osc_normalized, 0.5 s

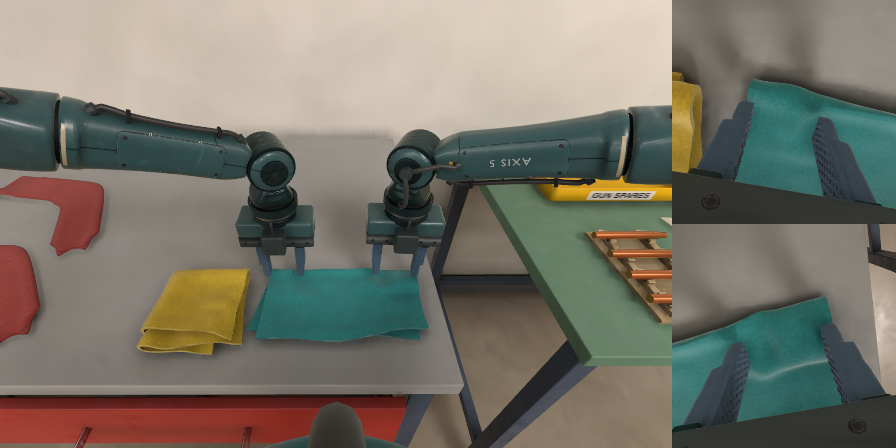R 482 -102 216, 0 0 -100, -5 -100 0, 55. L 481 90 214, 0 0 -100, 1 -100 0, 45. Base. Head 0 41. Camera 114 0 636, 75 0 -66, 0 -100 0

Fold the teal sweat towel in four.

[-0.086, 0.032, 0.315, 0.003, -0.008, -0.467, 0.00, -0.040, 0.218, 0.414, 0.000, 0.000, 0.000, 0.17, 0.000, 0.000, 0.000, 0.000, 0.000]
